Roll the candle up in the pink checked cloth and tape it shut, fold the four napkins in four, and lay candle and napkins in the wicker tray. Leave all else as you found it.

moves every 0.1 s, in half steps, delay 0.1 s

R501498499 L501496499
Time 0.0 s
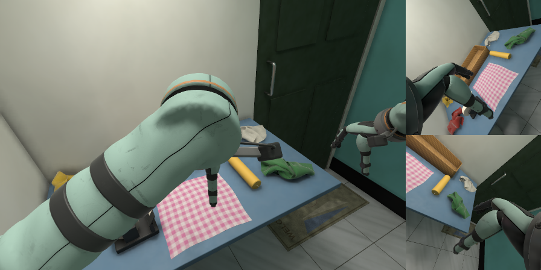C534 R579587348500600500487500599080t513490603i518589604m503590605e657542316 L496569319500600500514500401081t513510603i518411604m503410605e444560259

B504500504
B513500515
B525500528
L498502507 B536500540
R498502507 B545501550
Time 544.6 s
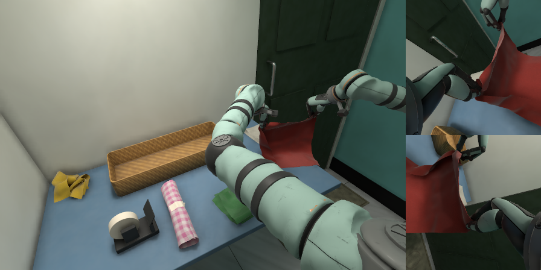C534 R598607433516594531424492564000t512536604i517543606m503537604e677589386 L549611427511599506454510412000t510468604i517463604m503460606e505571336

R502466473497498500500 L502466473492496491500
R502466473496498499500 L500466472493496490500
R502468473 L502468473493494490500m501508495
R503468472499498499500 L502470473493494490500
R503468472497498497500 L500468472493494490500
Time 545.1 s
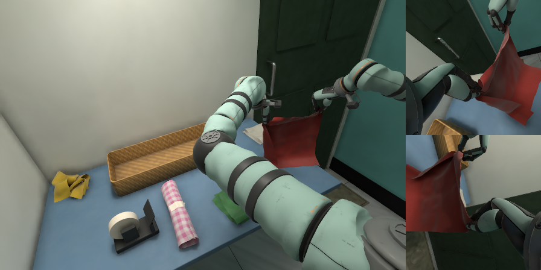C534 R599599426516594529423494563000t512536604i517543606m503537604e678583387 L550602420519598500459508409000t509467604i517464603m504459606e500567333

R503468472 L502468470492494489500
R502470470496500499500 L502470470493494487500
R503468472496500499500 L502470470493494487500
R505468470497498497500 L502470470492494486500
R503470469497498497500 L501470469493494484500
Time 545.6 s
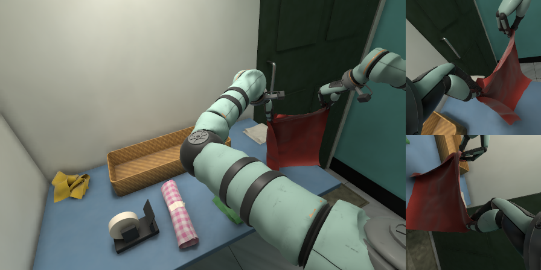C534 R600591419517595527422497563000t512536604i517543606m503537604e679576388 L551594412530595495466506406000t509467604i517465603m506458606e494563328

R503470469497500497500 L501472469495494486500
R503472469497500497500 L501474469493492487500
R505472468 L502474468493492484500
R503472466497498500500 L503474466493492484500
R503474466e497484503 L503474466493492484500t506480492
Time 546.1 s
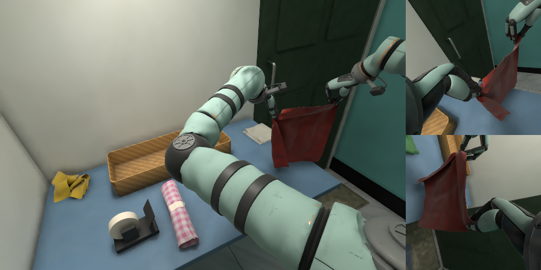C534 R601584411519595525422499562000t512536604i517543606m503537604e680567389 L552587404543590492474505404000t509467604i517465603m506458606e488561323

R505476468 L502478465493490484500
R503476466497500500500 L499480465493490484500
R503476463496498501500 L501478463495490483500
R506476463 L502478462495488483500t506487494
R506478463499498501500 L503480463495488483500i499507496
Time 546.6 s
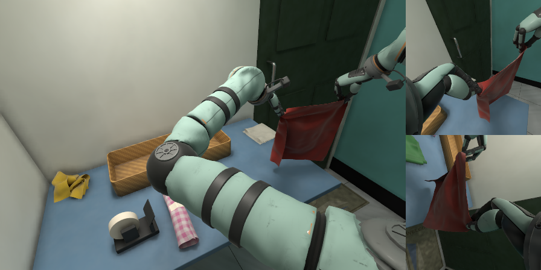C534 R602578402518596523421500561000t512536604i517543606m503537604e681561389 L553581395557582493484502401000t509461602i517467602m506457607e482560315

R506482463497498503500 L505484462495490483500
R505488462 L505488462496490484500
R505492462 L505492462497490486500
R505494465 L503496463499492487500i500502499m498509494e484498469
R503496472 L502498470499496490500
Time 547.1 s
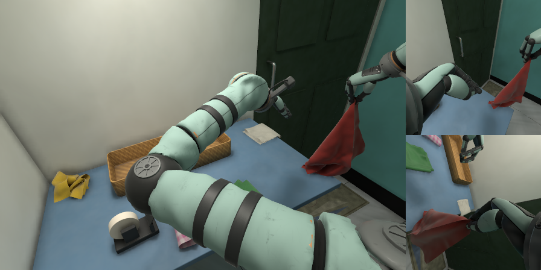C534 R604574392516596523420500560000t512536604i517543606m503537604e683554388 L554577385569572497495500400000t509460602i516469601m506456607e476559306

R503498477 L503498477500498494500
L502498487500498497500t506491497i500501499m499509495
Lt504499500i501496502m499506497
L501498499t504504502i502493503m499504498
hold
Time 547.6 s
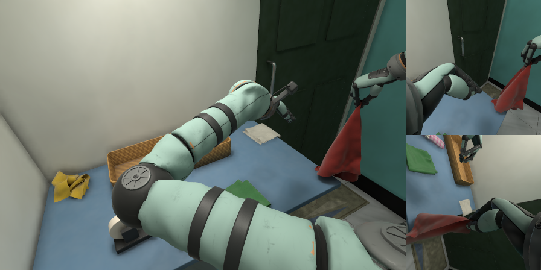C534 R604574387517596522420500560000t512536604i517543606m503537604e683552387 L555577380573568499498500400000t508460601i516468601m503455607e474558301

Lt503503501i502495502
Lm501503499
hold
Li502495502
hold
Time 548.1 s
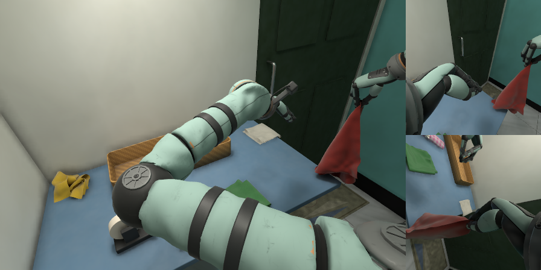C534 R604574387517596522420500560000t512536604i517543606m503537604e683552387 L555577380573568499498500400000t508462602i518465603m503456607e474558302

Lm500503498
hold
hold
hold
hold
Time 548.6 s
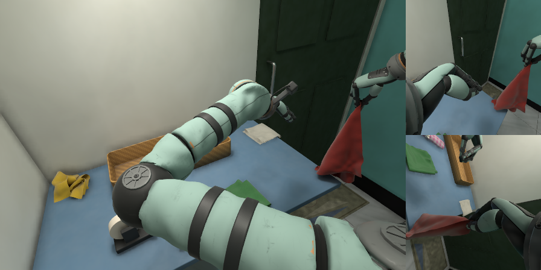C534 R604574387517596522420500560000t512536604i517543606m503537604e683552387 L555577380573568499498500400000t509462602i518464603m503456606e474559302

hold
hold
Lm501503499
hold
hold
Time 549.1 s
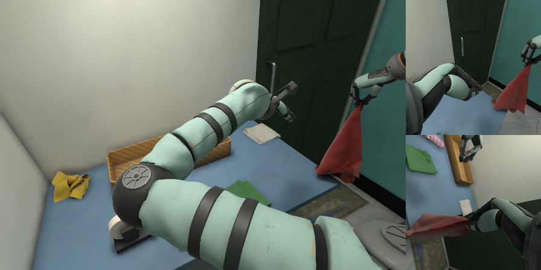C534 R604574387517596522420500560000t512536604i517543606m503537604e683552387 L555577380573568499498500400000t509463602i519463604m503456606e474559302

hold
hold
hold
hold
hold
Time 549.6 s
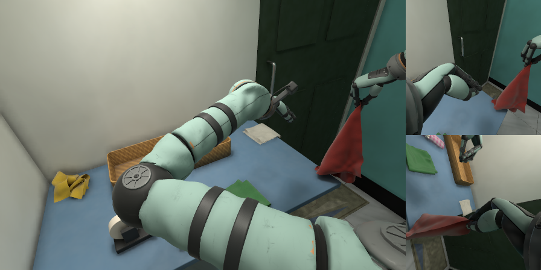C534 R604574387517596522420500560000t512536604i517543606m503537604e683552387 L555577380573568499498500400000t509463602i519463604m503456607e474559302

hold
hold
hold
hold
hold
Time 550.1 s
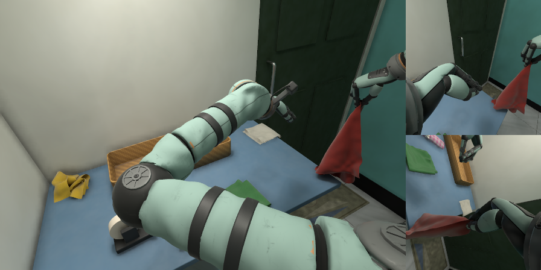C534 R604574387517596522420500560000t512536604i517543606m503537604e683552387 L555577380573568499498500400000t509463602i519463604m503456607e474559302

hold
hold
hold
R500486497501500499500 L499498496501502504500t501502500i502497501
R499476499503500497500 L496498493501506510500t501505501i502493502m500499499
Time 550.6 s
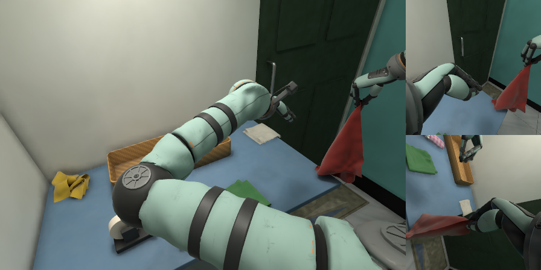C534 R604574387517596522420500560000t512536604i517543606m503537604e683552387 L555577380573568499498500400000t509463602i519463604m503456607e474559302

R494466500504500496500e482484507 L496498490501508516500t501513502i503485504m500490501
R491460503507500496500e477482508 L495500489501510521500t501518502i502477503m500487500
R490458504509500494500 L493500487504512524500t501516501i501481502m500485499
R489460505509500494500 L493500487505514526500t501510500i499486499
R486464508509500494500 L495500489504512524500i498493498
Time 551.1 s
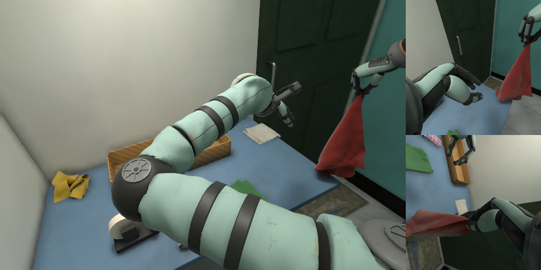C534 R602565388520594527420500560000t512536604i517543606m503537604e678545388 L553578378561579495490501401020t510478604i521446607m503445606e475555302

R486468511509500494500 L496502490504512524500t501501501i498497499
R484472512510500493500 L497502489507512524500
R483478514509500492500 L500500489507512524500t501500500
R479480515510500490500 L500500489507512524500t501500500
R477480519510500490500 L500502492508512526500t502500500i499500500
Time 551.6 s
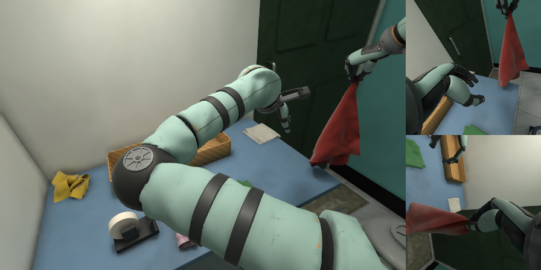C534 R598558393527590534420501561000t512536604i517543606m503537604e671539389 L551580376540591493478502403030t511482605i519439606m503439605e476551304

R473482524509502489500 L500502492510512524500t501500500
R471484525509502489500e453498509 L503502492508512523500
R470484526509500489500e452506511 L504502493510512524500
R470488529509500489500 L506502494511512523500
R471490528509502489500 L507502493511512523500
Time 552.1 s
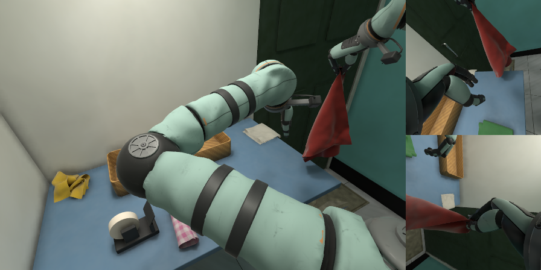C534 R591553400537584540421505562000t512536604i517543606m503537604e659536391 L550582374517598498466504406030t512482604i518439606m503439605e478548306

R471492525507502490500 L509502492511512523500
R471496525509500492500e467498501 L510502493512512521500
R473498526509500492500 L509502494512512521500
R474498525507500493500 L509504494512512521500
R474498525506500492500 L510504496515510521500
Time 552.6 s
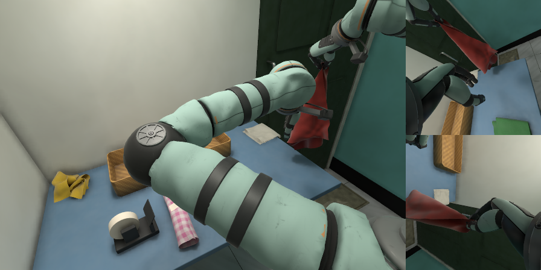C534 R582552409546577545423508564000t512537604i517543606m503537604e649535391 L551583373496600508454505411030t512482604i518439606m503439605e480546309

R473498526506500492500 L510504496515510521500
R471498525506500492500 L513504496514512520500
R474500525506500492500 L514504495515512519500
R474498525506500494500 L513504496517510520500
R474498525506500494500 L514504497517510520500
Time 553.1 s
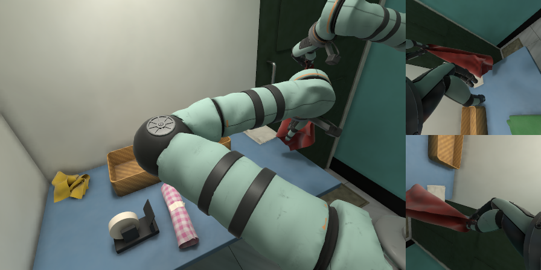C534 R575552417552570548425512564000t512537604i517543606m503537604e639538392 L553585373478595524444507418030t512482604i518439606m503439605e482545313

R478498524504500493500e463526499 L514504497514510517500
R481498518 L513504499513508513500
R487498513503498497500 L510502499510504510500
L504500499506502506500
hold
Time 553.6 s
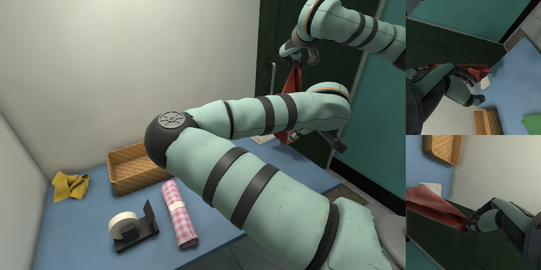C534 R568552423556566550425514565000t512537604i517543606m503537604e631542391 L556587373467587537436509423030t512482604i518439606m503439605e485546317

R501496496
hold
hold
hold
hold
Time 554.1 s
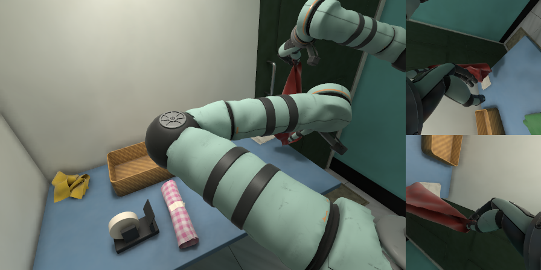C534 R568552423556566550425514565000t512537604i517543606m503537604e631542391 L556587374467586538436509424030t512482604i518439606m503439605e485546317

hold
L503496497
R503496497 L504498499
R504496499 L504498499
hold
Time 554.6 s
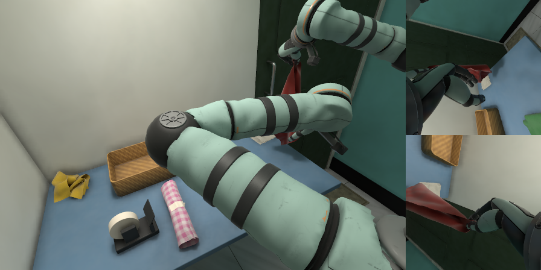C534 R568552423556566550425514565000t512537604i517543606m503537604e631542391 L556587374467586538436509424030t512482604i518439606m503439605e485546317

R503496497
hold
hold
hold
hold
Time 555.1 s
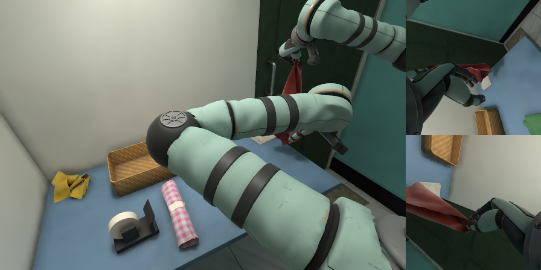C534 R568552423556566550425514565000t512537604i517543606m503537604e631542391 L556587374467586538436509424030t512482604i518439606m503439605e486546317

hold
hold
hold
hold
hold
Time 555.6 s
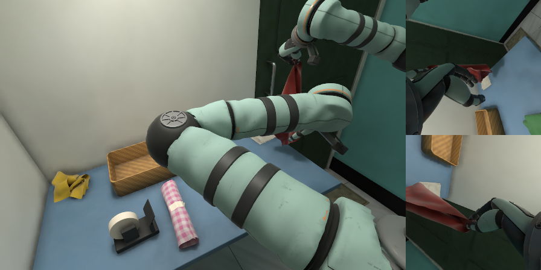C534 R569552424556566550425514565000t512537604i517543606m503537604e631542391 L556587374467586538436509424030t512482604i518439606m503439605e486546317

hold
hold
hold
hold
hold
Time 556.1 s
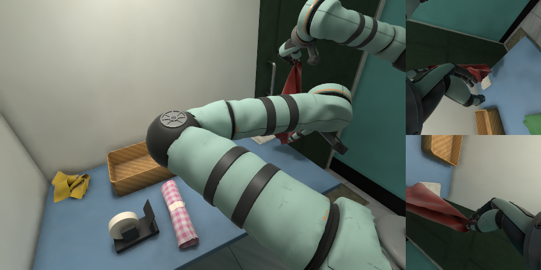C534 R569552423556566550425514565000t512537604i517543606m503537604e631542391 L556587374467586538436509424030t512482604i518439606m503439605e486546317

hold
hold
hold
hold
hold
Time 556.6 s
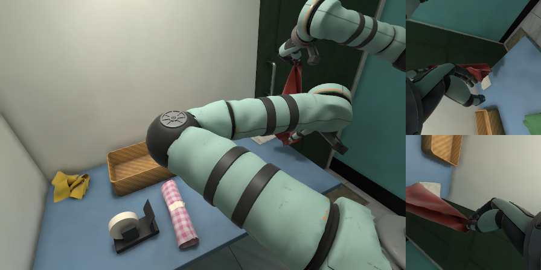C534 R569552423556566550425514565000t512537604i517543606m503537604e631542391 L556587374467586538436509424030t512482604i518439606m503439605e486546317

hold
hold
hold
hold
hold
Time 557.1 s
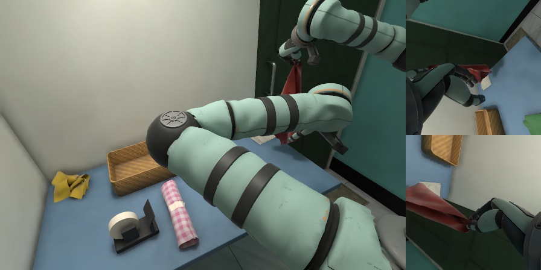C534 R569552423556566550425514565000t512537604i517543606m503537604e631542391 L556587374467586538436509424030t512482604i518439606m503439605e486546317

hold
hold
hold
hold
hold
